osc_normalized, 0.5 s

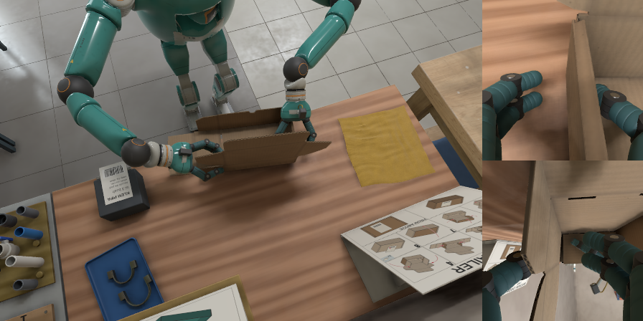R 670 -124 845, 23 83 -50, -96 27 0, 38, tips 0 -28 145, 12 27 146, -12 26 146. L 708 118 818, 76 -24 -60, -31 -95 -2, 47, tips 0 36 146, 12 -28 147, -12 -28 147. Base. Camera 975 -185 1646, -33 14 -93, 38 93 1

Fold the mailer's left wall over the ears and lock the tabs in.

[-0.168, -0.244, 0.122, -0.450, 0.118, -0.008, 0.37, 0.000, -0.007, 0.000, 0.000, 0.000, 0.000, 0.000, 0.000, 0.000, 0.000, 0.000, 0.000, 0.000, 0.000, 0.000, 0.27, 0.000, 0.000, 0.000, 0.000, 0.000, 0.000, 0.000, 0.000, 0.000, 0.000, 0.000, 0.000]
